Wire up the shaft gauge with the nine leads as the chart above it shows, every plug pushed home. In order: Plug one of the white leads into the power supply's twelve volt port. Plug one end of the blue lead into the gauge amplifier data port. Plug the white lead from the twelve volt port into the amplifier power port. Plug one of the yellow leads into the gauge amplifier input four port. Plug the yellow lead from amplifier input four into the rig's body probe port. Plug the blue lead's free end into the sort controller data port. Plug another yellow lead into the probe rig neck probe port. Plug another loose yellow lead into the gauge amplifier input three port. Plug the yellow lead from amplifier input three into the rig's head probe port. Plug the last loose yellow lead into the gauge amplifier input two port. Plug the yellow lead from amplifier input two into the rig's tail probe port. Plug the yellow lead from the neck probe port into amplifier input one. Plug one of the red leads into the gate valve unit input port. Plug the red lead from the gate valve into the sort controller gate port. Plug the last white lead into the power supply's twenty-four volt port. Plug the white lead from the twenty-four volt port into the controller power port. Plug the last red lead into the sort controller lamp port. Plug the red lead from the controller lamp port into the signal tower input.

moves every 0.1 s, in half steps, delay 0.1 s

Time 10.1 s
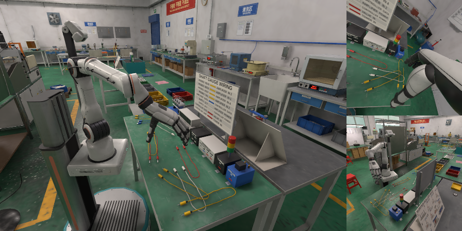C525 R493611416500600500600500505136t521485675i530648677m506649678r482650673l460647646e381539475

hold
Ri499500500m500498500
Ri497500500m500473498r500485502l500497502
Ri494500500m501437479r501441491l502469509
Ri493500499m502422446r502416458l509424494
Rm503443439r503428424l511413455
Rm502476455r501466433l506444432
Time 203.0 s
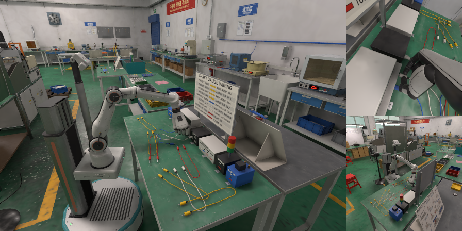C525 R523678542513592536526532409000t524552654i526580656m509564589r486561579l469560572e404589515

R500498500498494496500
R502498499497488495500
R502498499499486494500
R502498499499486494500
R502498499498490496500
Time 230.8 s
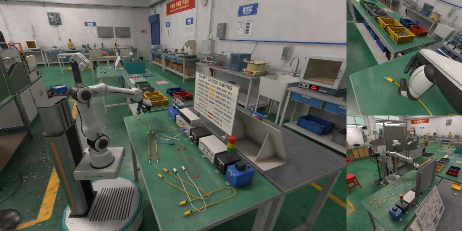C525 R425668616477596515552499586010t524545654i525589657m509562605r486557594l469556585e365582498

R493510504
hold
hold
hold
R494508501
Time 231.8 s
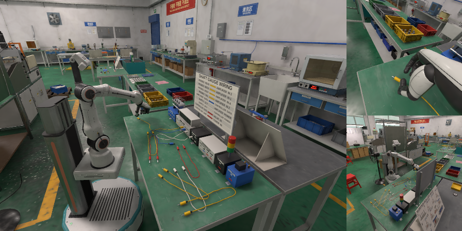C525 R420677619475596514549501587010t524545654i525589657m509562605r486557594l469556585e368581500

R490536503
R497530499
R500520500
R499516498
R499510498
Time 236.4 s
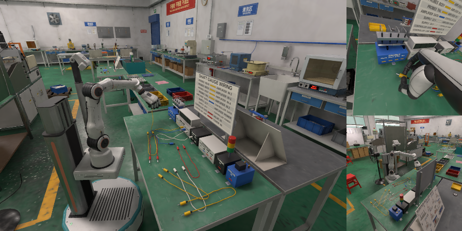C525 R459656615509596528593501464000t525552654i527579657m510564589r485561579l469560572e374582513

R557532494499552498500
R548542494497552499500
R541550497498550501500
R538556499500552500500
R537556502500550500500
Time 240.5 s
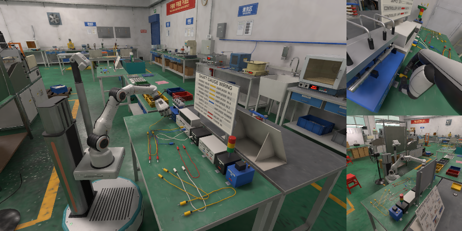C525 R491678618532594513543498410000t524552654i526579657m510564589r486561579l469560572e398601550

R476498488
R476498488t502511495i502489494m500500499
R485498492t502509496i502491495
R494498496t502506497i501493496
hold
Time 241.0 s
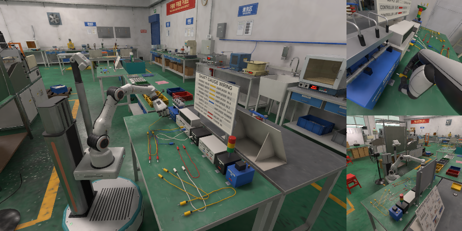C525 R487678616532594513543498410000t525552655i526579657m510564588r486561579l469560572e395598548

hold
Rt501507497i501493497
hold
hold
R504496504
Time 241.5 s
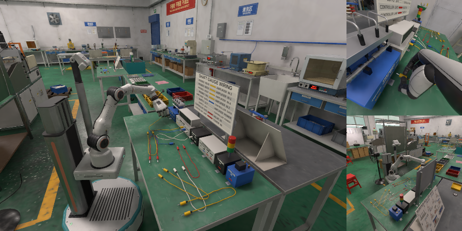C525 R487678616532594513543498410000t526551655i526578657m510564588r486561579l469560572e396598548

R511492508
R515494508
R513496504
R510498502
R507498501
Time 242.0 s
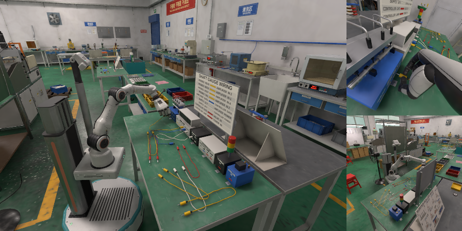C525 R490677618532594513543498410000t525551655i526578657m510564588r486561579l469560572e398601550

R505498502
R505498502
Rt501508496i501493496m500500501
Rt502510495i502491495
Rt502511495i502489494
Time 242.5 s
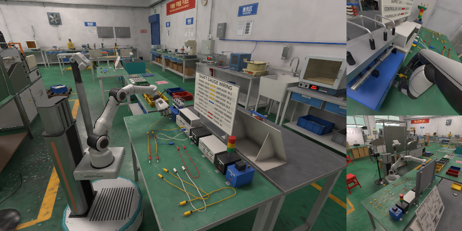C525 R491677618532594513543498410000t525551655i526579657m510564589r486561579l469560572e398601551

Rt502513494i502488493
Rt503515493i503486492
R504498500t503516492i503485491
R505498502
hold
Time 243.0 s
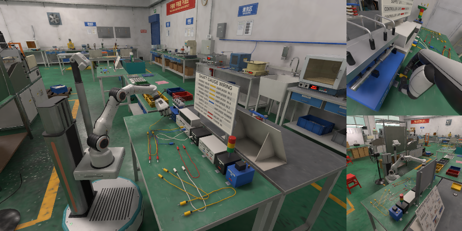C525 R491677618532594513543498410000t524552654i526579657m510564589r486561579l469560572e398601551

hold
R496498496
R485498492
R474498488500500500500t503514494i503487493
R474498488t502509496i502491495m500500499
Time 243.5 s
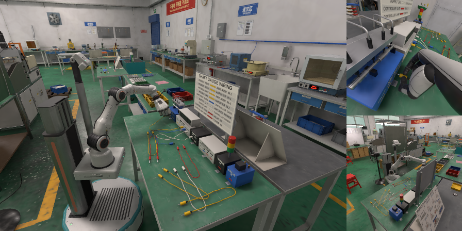C525 R488677617532594513543498410000t525552655i526579657m510564589r486561579l469560572e397599549

R483498493t501507497i501493497
hold
Ri501493496
hold
Rm500500501
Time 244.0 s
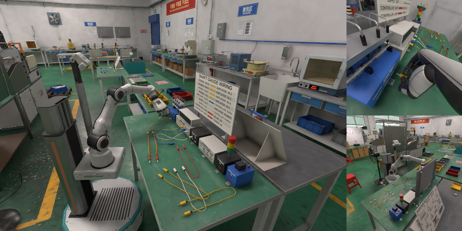C525 R486677617532594513543498410000t525552655i526579657m510564588r486561579l469560572e395599548

R501498497
R509504496
R516508496502502499500
R518506500
R514498502
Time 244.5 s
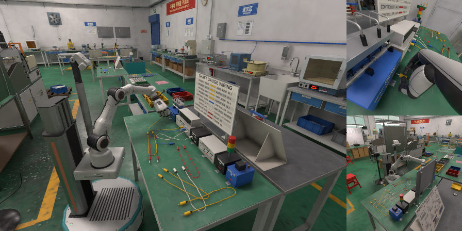C525 R489678617532594513542498409000t525552655i526579657m510564589r486561579l469560572e397600549

R510496502
R507498501
R507498501
R505498502
Rt502508496
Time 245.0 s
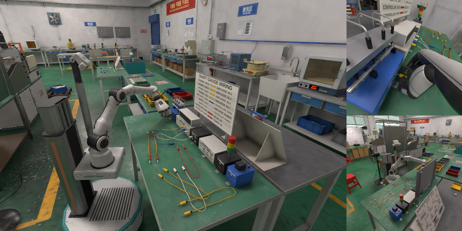C525 R491678617532594513542498409000t524552655i526579657m510564589r486561579l469560572e398601550

Rt503509495i502491495
Rt503511495i502489494
Rt503512494i503488493
R502496499t503515493i503486492
R494496496t503515492i503485491
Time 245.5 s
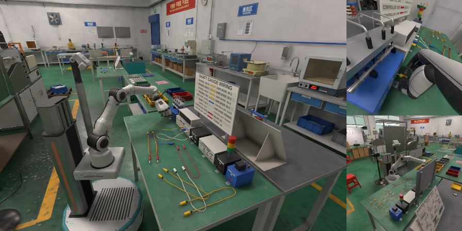C525 R492678617533594513542498409000t525552655i527579657m510564589r486561579l469560572e398601550

R482500491t502514493i501487492
R476498488t502509495i501491495m500500499
R477498489t501507497i501493497
R485498492
hold
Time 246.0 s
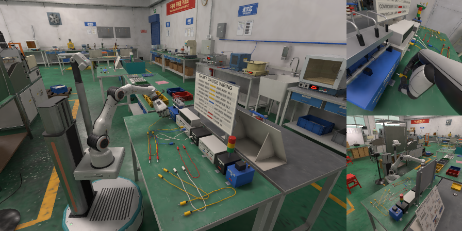C525 R487678615533593513542498409000t525552655i526579657m510564588r486561579l469560572e396598548

hold
Rm500500501
hold
hold
hold
R497478499
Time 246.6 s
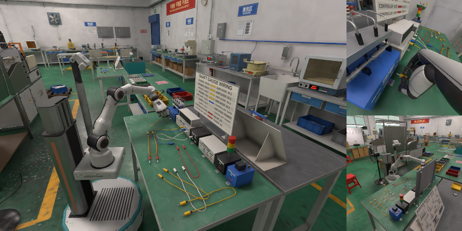C525 R487678615533594513542498409000t525552655i526579657m510564589r486561579l469560572e396598548

R493458504500496500500t501506497i501494497
R474464515500480500500t501507496i501493496
R457484526500464500500t501506497i501494497
R448500530500458500500t501507496i501493496
R452510529503456501500t502509496i502492496
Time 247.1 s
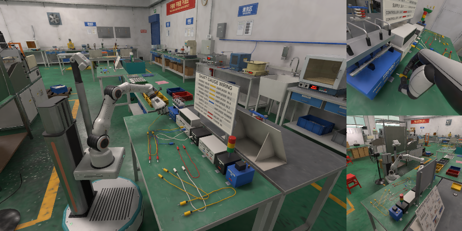C525 R481673620529594518558498419000t525551655i526579657m510564589r486561579l469560572e389593542

R459526525503456501500t502510495i502491495
R469536518503458501500t502511495i502490495
R482542509501464502500t502512494i502488494
R494542501501470502500t502513494
R501534497503482501500
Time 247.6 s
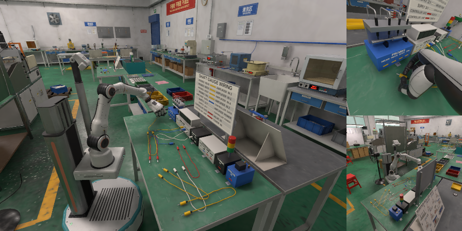C525 R472682626520594528584499445000t525551655i526578657m510564589r486561579l469560572e385589534

R498528496i502488493
R498514496
R499504498t502511494i502490494
Rt501507497i501494497m500500499
Rt501506497i501495497
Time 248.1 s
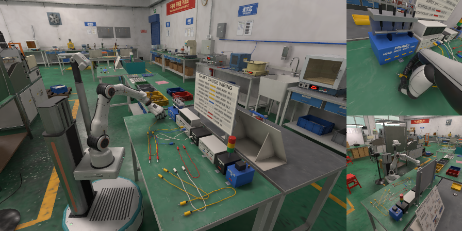C525 R472686626518594530587500450000t526551655i526578657m510564589r486561579l469560572e385589534

Rt500505498i500496498
Rt500502499i500498499m500500501
Rt500499500i501500500m500500501
Rt500498500i500501500
Rt500498500i500502500
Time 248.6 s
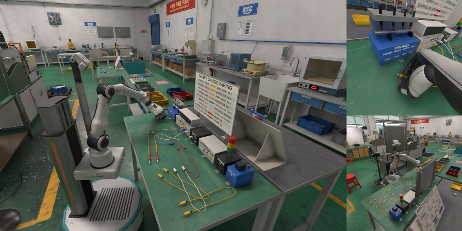C525 R472686626518594530587500450000t525550655i527579657m510564589r486561579l469560572e385589534

Rt500497500i499503500
Rt500494500i499508500m500499502r500499502l500499502
Rt500493500i499510500m500499508
Rt499496500i499506500m500497511r500497509l501497507
Rt499500500m499498510r500498506l502496507
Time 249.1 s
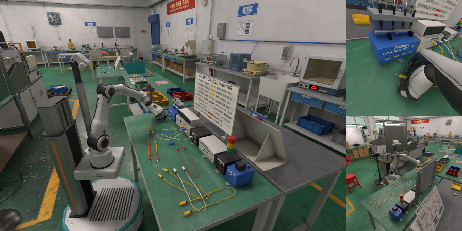C525 R472687626518594530587500450012t525543655i525589657m510562596r486559582l468558575e385589534

R499494498m499500508r500497506l501498508
R499474498m499500503r500498505l501499505
R498450496t500501500m500501503l500501504
R496424493496502502500m500501502r500500503l501500503
R492412488494506505500r500500502
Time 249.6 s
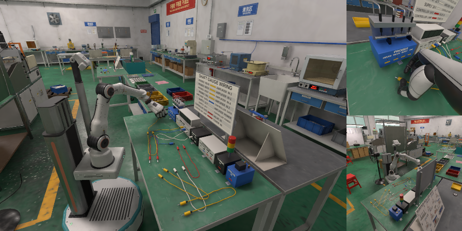C525 R472677625518594529586499449010t524545655i525589657m509561604r486556591l469556584e384587531

R486432480494506505500r500501502
R480462474493504504500m500500501r500501502
R484494477495502503500
R487512484496502502500
R493514490
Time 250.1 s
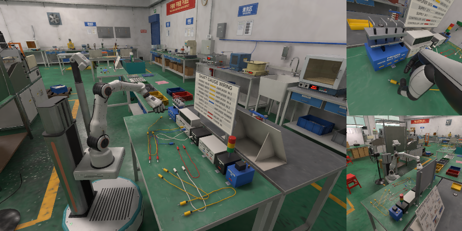C525 R468669620516596524584500446010t524545655i525589657m509562605r486557594l470556585e382586528

R497506495
hold
hold
R503508505500498500500
R506518513500496500500
R510528520500494500500
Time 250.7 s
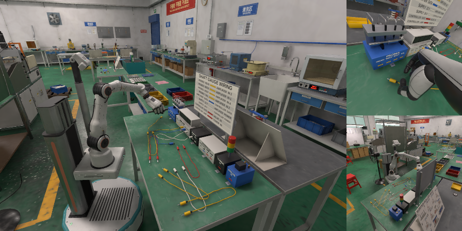C525 R468672621515596524585500447010t524545655i525589657m509562605r486557594l470556585e382587529

R512534523500492500500
R511540521500492500500
R509542518502494499500
R504538509
R501530502
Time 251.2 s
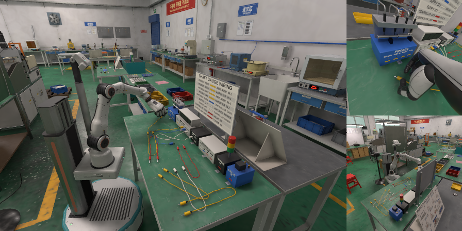C525 R471682627514596524588500452010t524545655i525589657m509562605r486557594l470556585e386589535

R500520500
R499514498
R499510498
R499506498
hold
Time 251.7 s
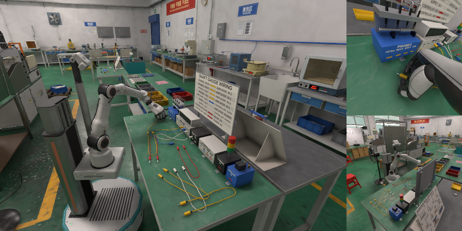C525 R471687627514596525588500452009t524545655i525589657m509562605r486557594l470556585e386590536

Rt500502500i500497500
Rt500504500i501495500
hold
Rt500503500i501495500
Rt500502500i500495500
Rt500502500i500495500
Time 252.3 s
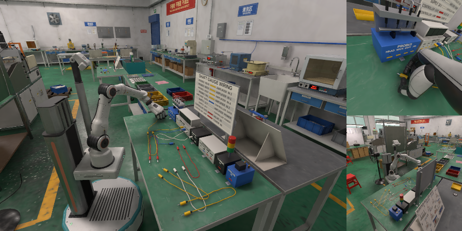C525 R471687627514596525588500452003t525549654i526584656m509562605r486557594l470556585e386590536

Rt499503500i500495500
Rt500500499i500498499
Rt500505497i501494496m500500496r500500497l500500497
Rt501510495i502490494r500500496l501500496
Rt501511495m500500495r500500496
